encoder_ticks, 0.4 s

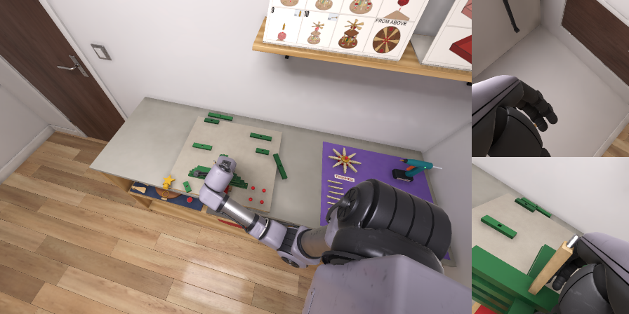R joints 1 -2 103 -36 -85 73, 442 -358 165, 13 2 -99, 28 -96 2, 36, tips 15 21 124, 23 72 125, 5 72 125, -12 42 61, -27 39 55. L joints -14 9 135 0 -40 0, 478 295 345, 69 8 -72, -73 12 -67, 42, tips 15 -18 124, 23 -76 125, 5 -75 125, -13 -76 122, -34 -76 109. Torso joints 645. Base. Head -60 58. Camera 194 -60 894, 27 -46 -84, -87 -50 0
2056,2028,3225,1635,1076,2879,36,15,21,124,23,72,125,5,72,125,-12,42,61,-27,39,55,1887,2146,3580,2047,1589,2050,42,15,-18,124,23,-76,125,5,-75,125,-13,-76,122,-34,-76,109,645,0,0,2048,1363,2704

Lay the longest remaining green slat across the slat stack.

2038,2057,3297,1663,1028,2847,36,15,21,124,23,72,125,5,72,125,-12,41,66,-27,38,59,1886,2144,3581,2047,1589,2048,42,15,-18,124,23,-75,125,5,-75,125,-14,-76,122,-34,-76,109,645,0,0,2048,1363,2704
